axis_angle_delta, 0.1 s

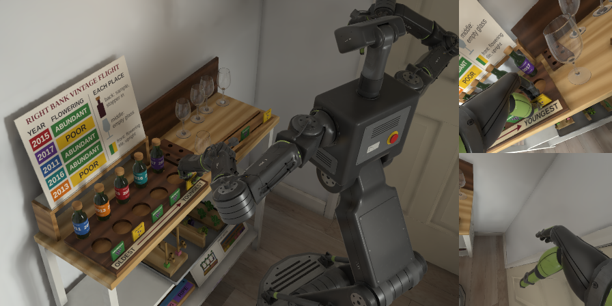R 364 -331 331, 0 0 -100, 96 -27 0, 96, tips 15 -12 123, 21 106 124, 4 106 125, -13 107 122, -28 104 102. L 325 416 61, 12 4 -99, -93 -35 -13, 2, tips 14 -38 124, 23 -55 125, 6 -55 125, -10 -43 56, -22 -42 51. Base. Camera -748 1101 1256, 60 -47 -65, -59 -81 4

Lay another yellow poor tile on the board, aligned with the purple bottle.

right position: 0.0 0.0 0.0; rotation: -0.20 0.98 0.09 0.1
left position: 0.0 0.0 0.0; gripper: 0.9; thumb: 0.0 0.4 0.0; index: 0.1 -0.4 0.0; middle: 0.0 -0.4 0.0; ring: 0.0 0.1 0.0; little: 0.0 0.0 0.0
base: 0.0 0.0 0.0
